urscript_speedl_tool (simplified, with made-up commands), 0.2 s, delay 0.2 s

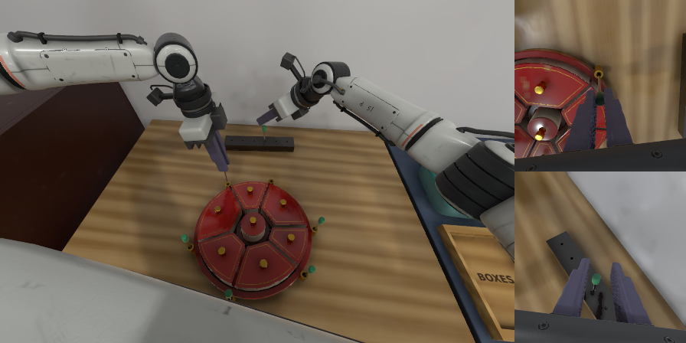R 26 389 529, -49 73 47, 69 0 72, 30. L -89 389 334, 16 99 -1, 9 0 100, 11. Base. Head 14 52. Camera 1273, 0 78 62, 100 0 0

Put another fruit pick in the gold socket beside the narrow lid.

right: speedl(in_tool([-0.018, -0.003, 0.026, 0.00, 0.00, 0.00]), a=5)
right: rq_move(194)
left: speedl(in_tool([-0.006, -0.005, 0.027, -0.04, 0.07, 0.01]), a=5)
left: rq_move(255)
set_base([0.000, 0.000, 0.00])
set_head([0.00, 0.00])
